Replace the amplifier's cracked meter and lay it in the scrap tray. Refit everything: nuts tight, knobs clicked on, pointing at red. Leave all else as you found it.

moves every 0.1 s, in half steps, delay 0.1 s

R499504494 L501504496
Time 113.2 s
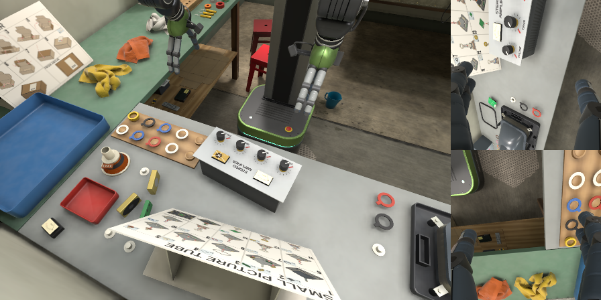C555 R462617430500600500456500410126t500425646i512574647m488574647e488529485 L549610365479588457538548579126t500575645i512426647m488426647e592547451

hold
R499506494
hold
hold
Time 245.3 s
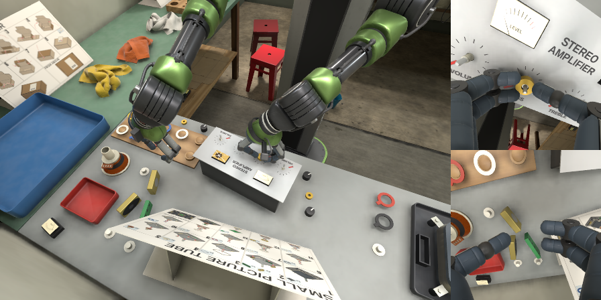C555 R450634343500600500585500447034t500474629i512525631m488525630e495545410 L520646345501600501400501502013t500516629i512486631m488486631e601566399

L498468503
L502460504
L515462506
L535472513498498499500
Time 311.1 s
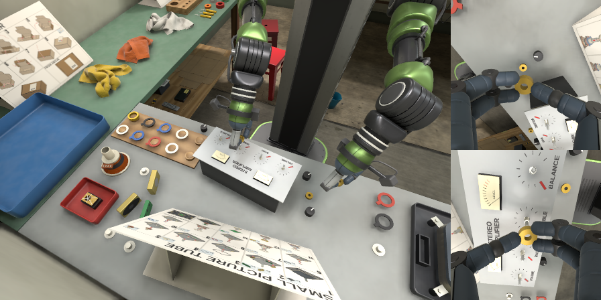C555 R506636354500600500535500594011t500486629i512514631m488514631e517566458 L564635318500600500416500445012t500514629i512484631m488486630e612567409

R499538502
R500550503
R500546503500500500500
R500538503
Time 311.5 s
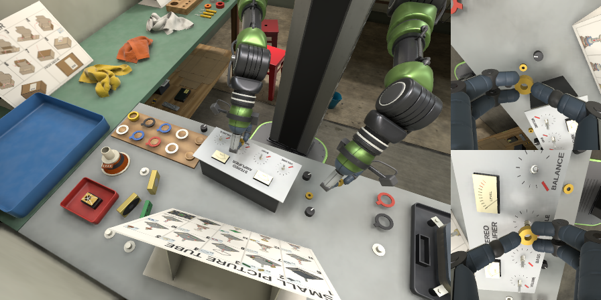C555 R506642354500600500535500594011t500486629i512514631m488514631e517566456 L564635318500600500416500445012t500514629i512484631m488486630e612567409

R499528504500506500500 Lt500496499i500508495
R499518504500534500500
R499508504500570500500
R498504503500600500500
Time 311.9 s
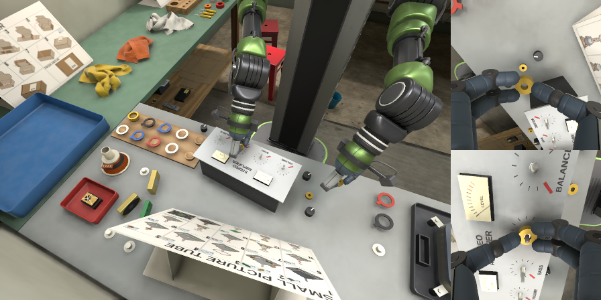C555 R506646354500600500543500590011t500485629i512514630m488514630e517566454 L564635318500600500416500445013t500515629i512484631m488486630e612567409

R496504505500622500500
R496504505499634502500
R496504505499642502500
R496504505500644503500t500506497m500495498
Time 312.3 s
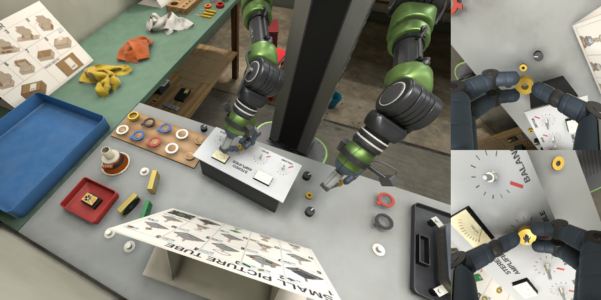C555 R506646354501600500591499542012t500485630i512514630m488514630e518564445 L565635318500600500416500445013t500515630i512485630m488486630e612567409

R498504506502644501500
R498502506502644501500
R498502506503644500500
R500502507503642500500
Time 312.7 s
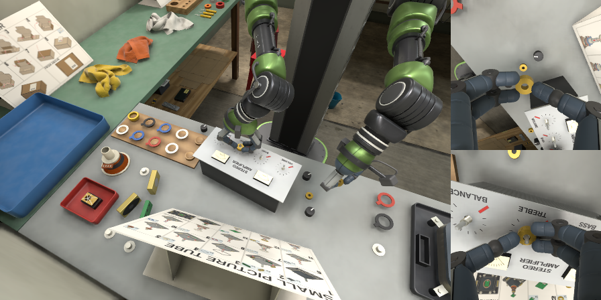C555 R506646355501600498592499460012t500485630i512514630m488514630e518559429 L564635318500600500416500445013t500515630i512485630m488486630e612567409

R500502507503642500500
R501502506503642500500
R501502506503644500500
R502502507502644497500
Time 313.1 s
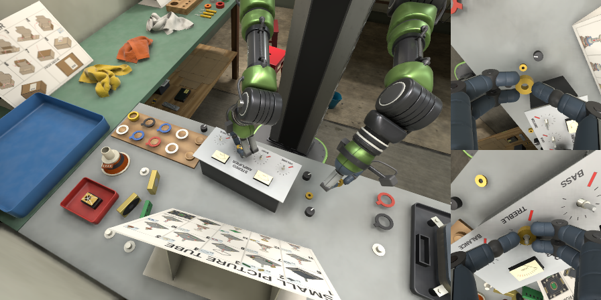C555 R506646355500600499533499406012t500484630i512514630m488513630e515554418 L564635318500600500416500445013t500515630i512485630m488486630e612567409

R502502507502644497500
R502502504502642497500
R502502504501642498500
R503502502501644498500
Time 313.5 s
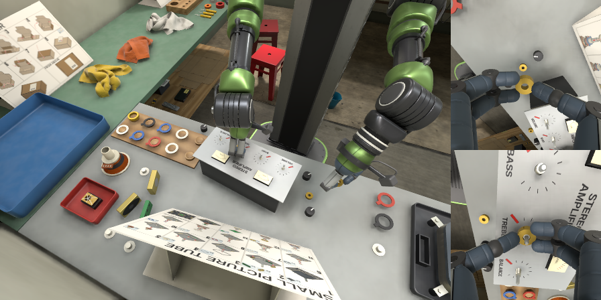C555 R506646355499600499453499412012t500484630i512513630m488514630e509554420 L564635318500600500416500445013t500515630i512485630m488486630e612567409

R503502502500644497500
R502502501500644497500
R502502501498642496500
R502502501500644497500t500507496i500496498
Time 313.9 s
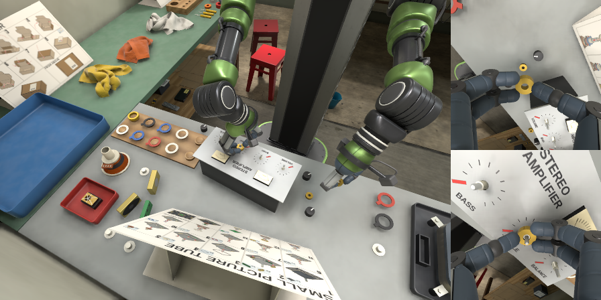C555 R506646354499600500403499475012t500484629i512514630m488514630e509560432 L564635318500600500416500445013t500515630i512485630m488486630e612567409

R500502500498644499500
R500502500498644499500 Lt500494497m500504498
R498502499497642498500
R498502499497638498500
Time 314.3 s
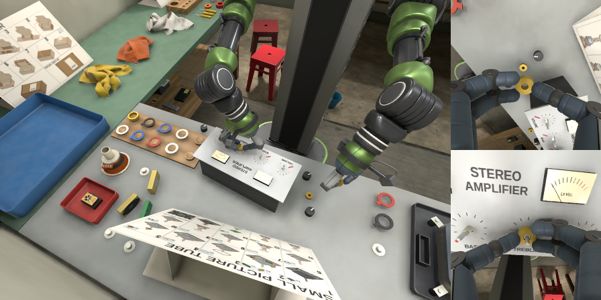C555 R506646354499600501416498555012t500485629i512514630m488514630e513564446 L565635318500600500416500445013t500515629i512485630m488486630e612567409

R497502500496628499500
R497502500497616500500
R498502499496584499500
hold
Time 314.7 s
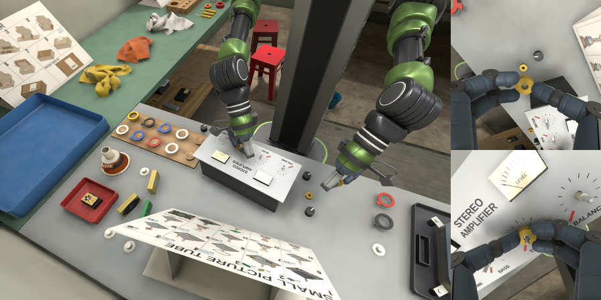C555 R506646354500600502475498597012t500485629i512514630m488514630e516566454 L565635318500600500416500445013t500515629i512484630m488486630e612567409

R500502500497518500500
hold
hold
R499502502
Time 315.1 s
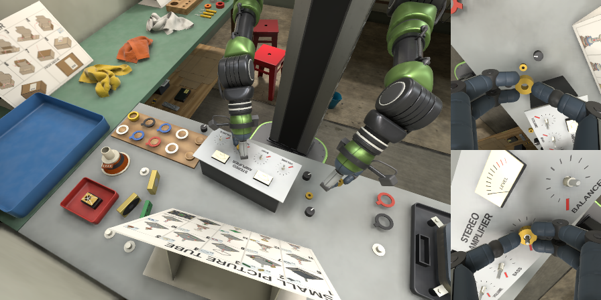C555 R506646354500600501488499599012t500485629i512515630m488514630e516566455 L564635318500600500416500445013t500515629i512484630m488486630e612567409

Rt500503499i500496499m500497499
R499502502498498499500t500501500i500499500m500499500
R499502504498482499500t500499500i500501500m500501500
R499502504500450500500t500497500i500503500m500503500
R499502504500416500500t500496500i500504500m500504500
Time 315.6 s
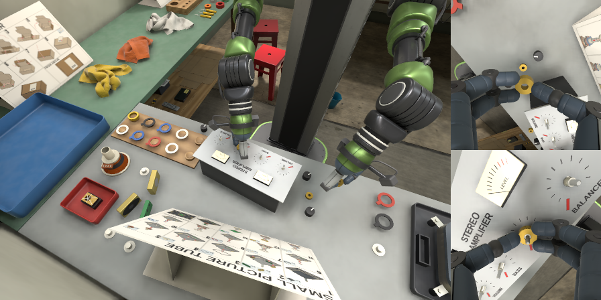C555 R506646354500600500483500598014t500484629i512515630m488515630e516566455 L564635318500600500416500445013t500515629i512484630m488486630e612567409

R499500504500390500500t500495500i500505500m500505500
R500500503498374499500t500495500
R499500502498364499500
R502500501498360499500t500499500
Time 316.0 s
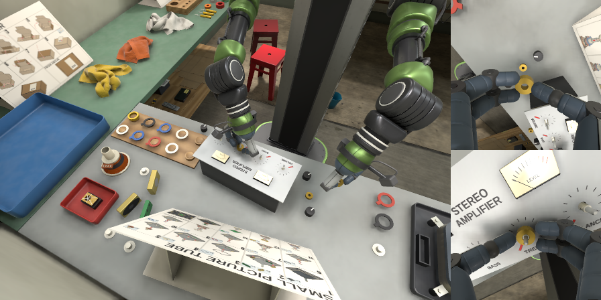C555 R506647355499600501428499569025t500478629i512520630m488520630e513565447 L564635318500600500416500445013t500515629i512484630m488486630e612567409

R500498503500360497500
R500498503501360498500
R498498503501360498500
R499500504501360498500
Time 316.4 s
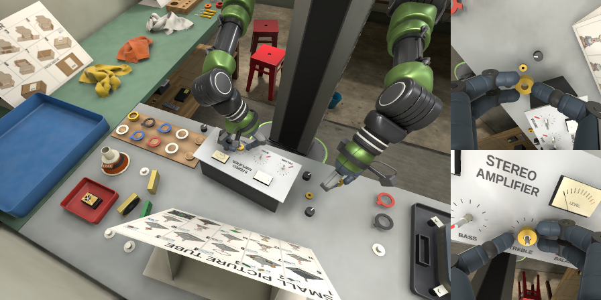C555 R506647354500600499400499495025t500478629i512521630m488520630e509560432 L564635318500600500416500445013t500515629i512484630m488486630e612567409

R498500506503360500500
R498498506502360501500
R498498506502360501500
R500498507502360501500
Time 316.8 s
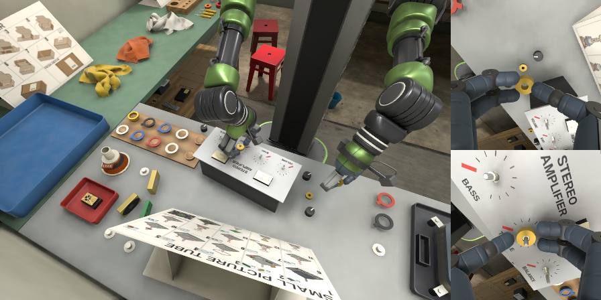C555 R506647354501600499436500424025t500478629i512521630m488520630e509554420 L564635318500600500416500445013t500515629i512484630m488486630e612567409

R498498506500360503500
R499498504500360503500
R498498503500360503500
R498500503500360503500
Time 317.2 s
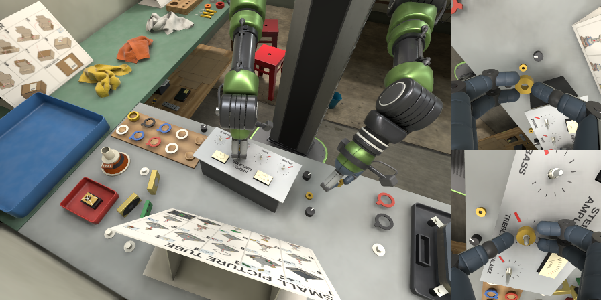C555 R506647354501600499512499401025t500478629i512521630m488520630e514553417 L564635318500600500416500445013t500515629i512484630m488486630e612567409

R498500503500360503500
R499500504498360503500
R499500504498360503500
R499500504499360502500
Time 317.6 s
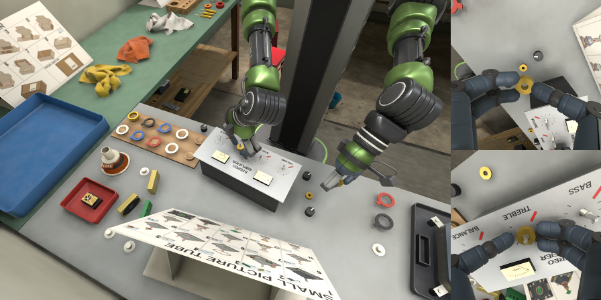C555 R506647354501600500580499440025t500478629i512521630m488520630e518559428 L564635318500600500416500445013t500515629i512484630m488486630e612567409

R498500503499360502500 Li500508495m500503499
R499500502497360500500
R499500502497360500500
R499500502497362500500
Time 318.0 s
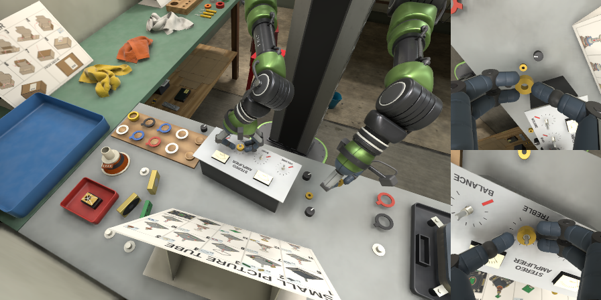C555 R506647354501600501598499518025t500478629i512521630m488520630e518564443 L564635318500600500416500445013t500515629i512484630m488486630e612567409

R499500502494368501500
R500502503496374499500
R499500502496398499500
R498500499496436499500
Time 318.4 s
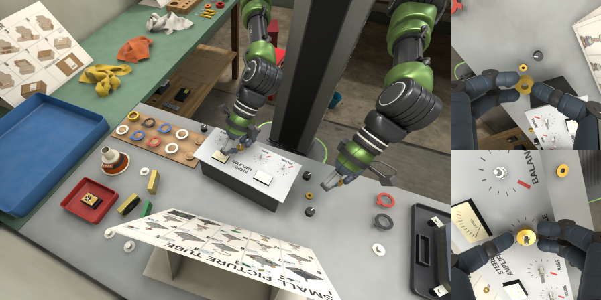C555 R506647355500600502558498581025t500478629i512521630m488520630e517566453 L564635318500600500416500445013t500515629i512484630m488486630e612567409

hold
hold
hold
hold
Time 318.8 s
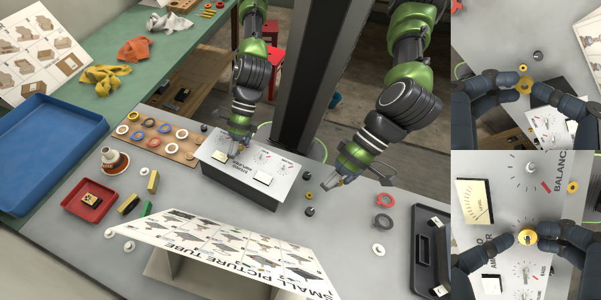C555 R506646354500600500541500591025t500478629i512521630m488520630e517566455 L564635318500600500416500445013t500515629i512484630m488486630e612567409

hold
Rt500503500i500497500m500497500
R499500504500504500500t500505500i500495500m500496500
Rt500505500m500496500
R500500503500506500500t500505500i500495500m500496500
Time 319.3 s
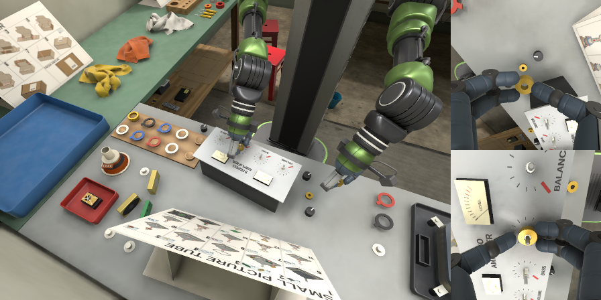C555 R506646354500600500543500590018t500482629i512517630m488517630e517566455 L564635318500600500416500445013t500515629i512484630m488486630e612567409

R500500503500506500500t500505500i500495500m500496500
R500502503500510500500t500499500i500495500m500496500
R499502504500528500500t500501499i500499500m500499500
R499502504500552500500t500504498i500498499m500499499
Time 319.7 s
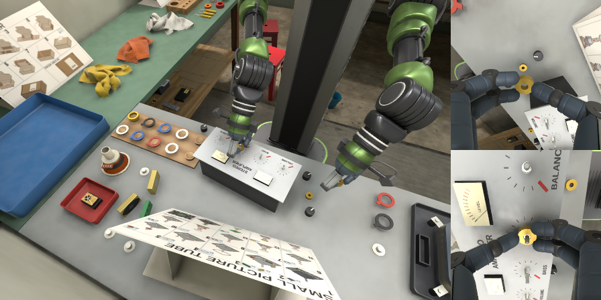C555 R506646354500600500549499587014t500483630i512513631m488514631e517566454 L564635318500600500416500445013t500515629i512484630m488486630e612567409

R499502502500586500500t500508496i500497498m500497498
R499502502500614500500i500496498m500496498
R499502502499634502500t500507496
R499502504499640502500m500495498
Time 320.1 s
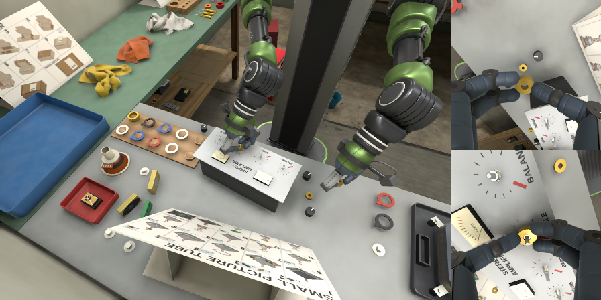C555 R505646354501600500589499546012t500485629i512514630m488515630e518565447 L564635318500600500416500445013t500515629i512484630m488486630e612567409

R500502503500642503500t500506497i500495497
R500502503502642501500
R500502503502644501500
R500500503503644500500
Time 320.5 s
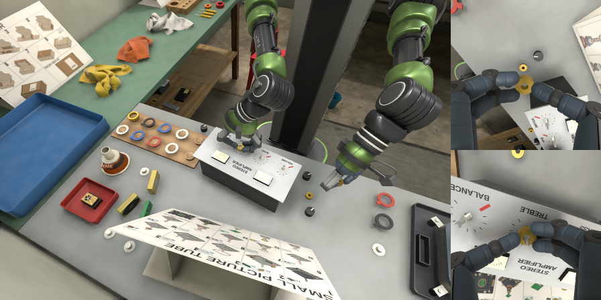C555 R506647355500600499594499466012t500485628i512513630m488514630e519560432 L564635318500600500416500445013t500515629i512484630m488486630e612567409

R499500504503642500500
R499500504503642500500
R499500504501642498500
R500500503501644498500
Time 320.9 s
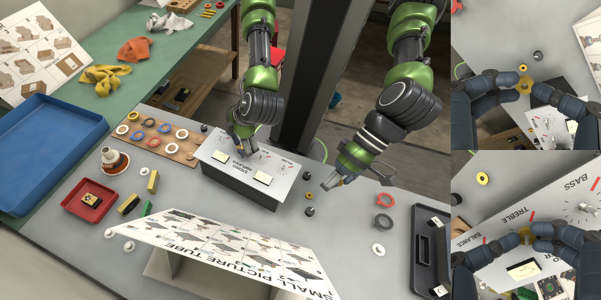C555 R506647355500600499538499408012t500485628i512513630m488514630e516554419 L565635318500600500416500445013t500515629i512484630m488486630e612567409

R500500503501644498500
R500500503501644498500
R500500503500642497500
R500500503500642497500
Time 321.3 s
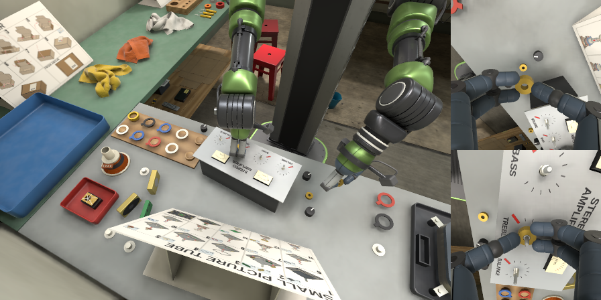C555 R506647355499600500458499409012t500485628i512513630m488514630e510553418 L564635318500600500416500445013t500515629i512484630m488486630e612567409

R499500502498642496500
R499500502498644496500
R499502502498644496500
R499500502500644497500
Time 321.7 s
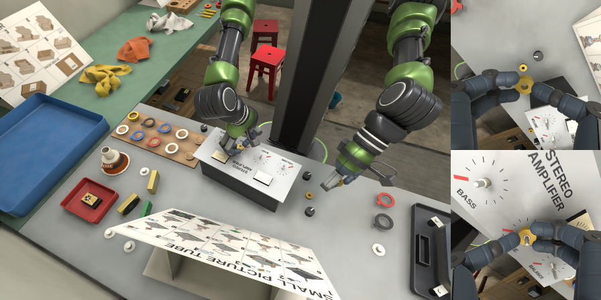C555 R506647354499600500405499470012t500485628i512513630m488514630e509559429 L565635318500600500416500445013t500515629i512484630m488486630e612567409

R499500502500644497500
R499502502497644498500
R499502502496644499500
R499502502496642499500
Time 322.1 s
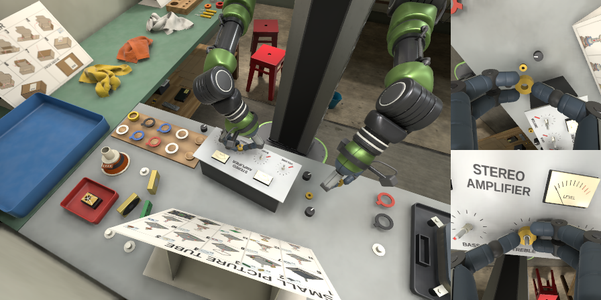C555 R506647354499600501414499551012t500485628i512513630m488514630e512564444 L564635318500600500416500445013t500515629i512484630m488486630e612567409

R499502502497634500500
R498502503497626500500
R499500502496598499500
R500500503496560499500
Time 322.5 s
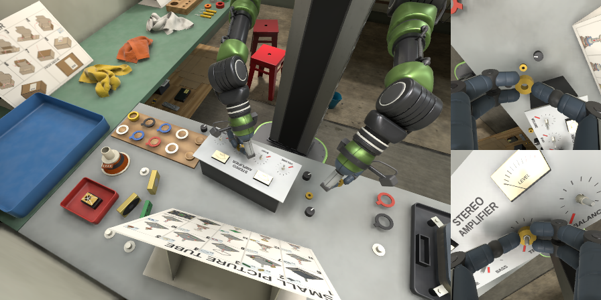C555 R506647354500600502470498595012t500485628i512513630m488514630e515566453 L565635318500600500416500445013t500515629i512484630m488486630e612567409

hold
Rt500505498m500495497
hold
hold
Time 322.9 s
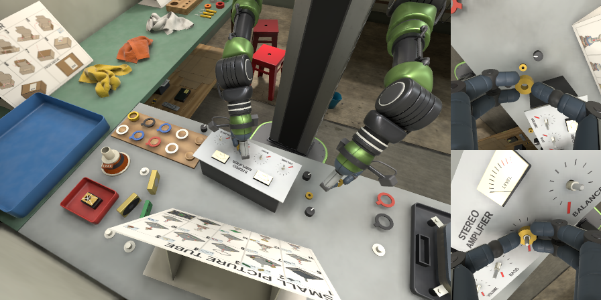C555 R506647354500600500481500598012t500485629i512514630m488514630e516566455 L564635318500600500416500445013t500515629i512484630m488486630e612567409

hold
R500500503499498502500t500504499i500496498m500496498
R500502503500490500500t500501499i500499499m500499499
R499502504500460500500t500499500i500501500m500501500
R499502504500424500500t500498500i500502500m500502500
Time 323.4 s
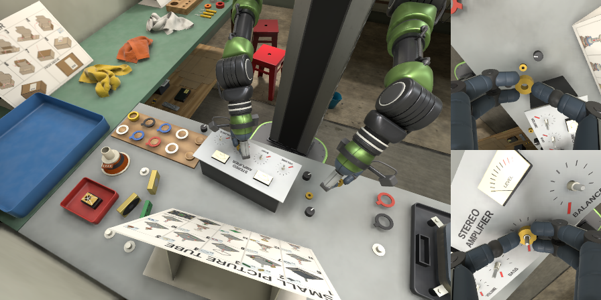C555 R506647354500600501474499597013t500484629i512514630m488514630e515566454 L564635318500600500416500445013t500515629i512484630m488486630e612567409

R499502504498394499500t500497500i500504500m500504500
R500502503498376499500t500496500i500505500m500505500
R499500502498366499500t500495500i500505500m500505500 Lt500495498i500509494m500504498
R499498502498362499500
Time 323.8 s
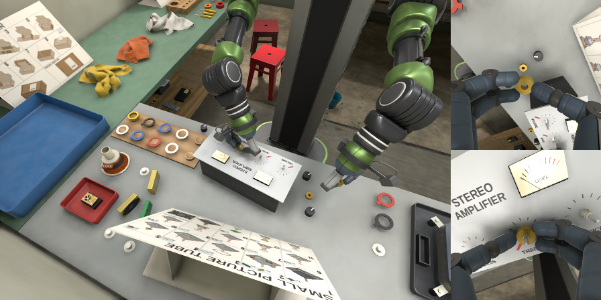C555 R506647355499600500420499560023t500479629i512519630m488519630e513565447 L565635318500600500416500445013t500515629i512484630m488486630e612567409

R499498502498362499500t500498500
R500500503501362498500i500501500
R500500503501362498500
R500498503503362500500
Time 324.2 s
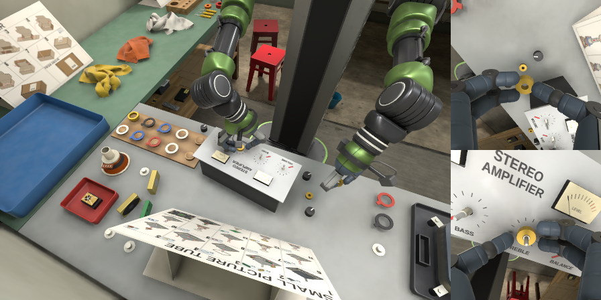C555 R506647354500600499401500483026t500477629i512521631m488521630e509560432 L564635318500600500416500445013t500515630i512485630m488486630e612567409

R499498504502362501500
R498498506502362501500
R498498506502362501500
R498498506502362501500
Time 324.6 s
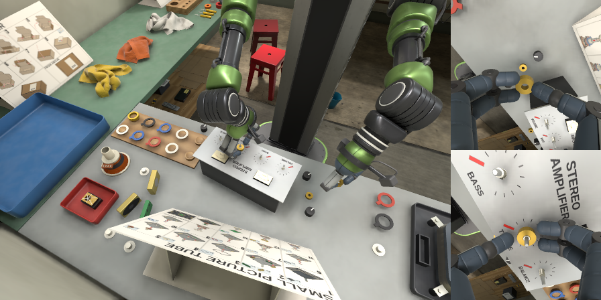C555 R506647355501600499444500417026t500477629i512521631m488521630e509554420 L564635318500600500416500445013t500515630i512485630m488486630e612567409

R498498503500362503500
R498498503500362503500
R498498503500362503500
R498500503500362503500
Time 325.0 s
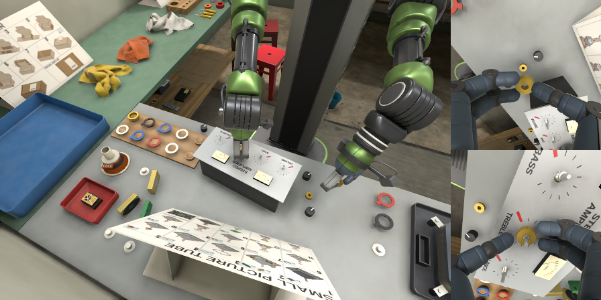C555 R506647354501600500521499402026t500477629i512521631m488521630e514553417 L564635318500600500416500445013t500515630i512485630m488486630e612567409

R499500504499362502500
R499500504499362502500
R499500504499362502500
R498500503499362502500
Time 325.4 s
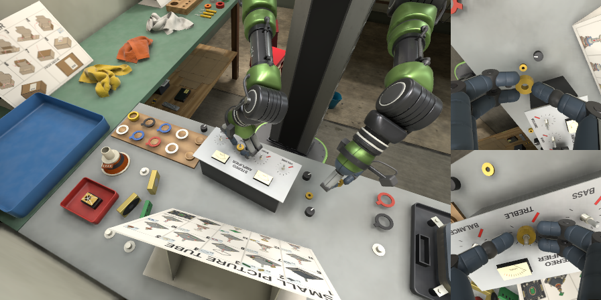C555 R506647355501600500585499447026t500477629i512521631m488521630e518558427 L564635318500600500416500445013t500515630i512485630m488486630e612567409

R499500502499362502500
R499500502497362500500
R499502502497362500500
R499502502497362500500
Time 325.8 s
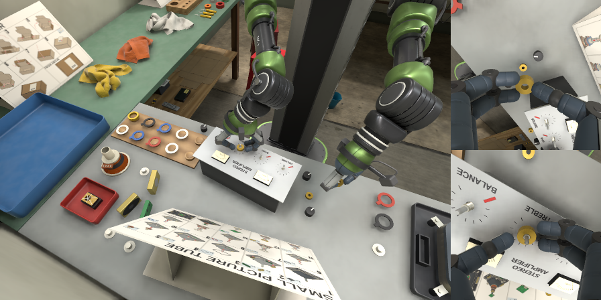C555 R506647354501600502597499525026t500477629i512521631m488521630e518564442 L564635318500600500416500445013t500515630i512485630m488486630e612567409

R499500502494366501500
R502500501496374499500
R500500500496392499500
R500500500496430499500
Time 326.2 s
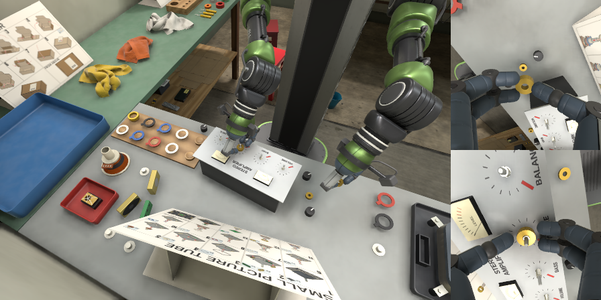C555 R506647354500600502554499584026t500477629i512521631m488521630e517566453 L564635318500600500416500445013t500515630i512485630m488486630e612567409

R497500500496466499500
hold
hold
hold
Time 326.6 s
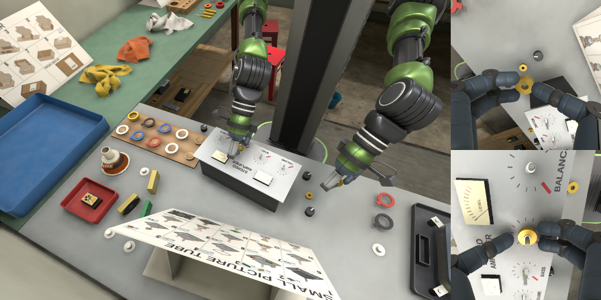C555 R505647354500600500541500591026t500477629i512521631m488521630e517566455 L564635318500600500416500445013t500515630i512485630m488486630e612567409

R500500503t500501500i500498500m500498500
R500500503500504500500t500504500i500495500m500495500
R500500503500506500500
R500500503500506500500t500504500i500495500m500495500
R499502502500506500500t500504500i500495500m500495500
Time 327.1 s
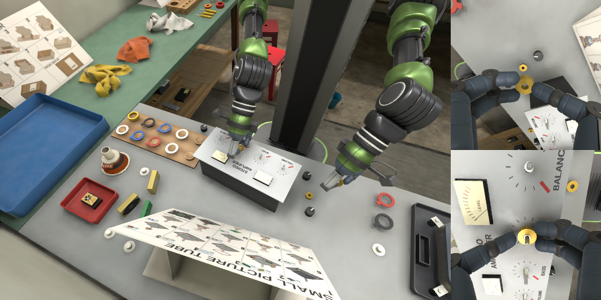C555 R506647354500600500543500590018t500481629i512516631m488516630e517566455 L564635318500600500416500445013t500515630i512485630m488486630e612567409

R499502502498510499500t500504500i500495500m500495500
R499502504500528500500t500504500i500498500m500498500
R499502504500552500500t500501500i500499499m500499499
R498502503500586500500t500503498i500497498m500497498
